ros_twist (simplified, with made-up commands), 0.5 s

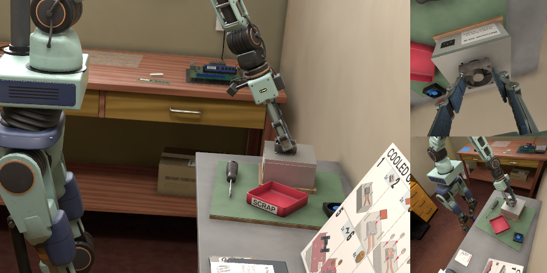R 621 -68 127, 46 -7 -88, 16 99 0, 55. Base. Camera 226 -1705 708, 11 94 -34, 99 -8 8

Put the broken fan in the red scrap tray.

twist: {linear: {x: 0.000, y: -0.001, z: 0.013}, angular: {x: 0.00, y: 0.00, z: -0.01}}
gripper: {position: 0.050}
cmd_vel: {linear: {x: 0.000, y: 0.000}, angular: {z: 0.000}}
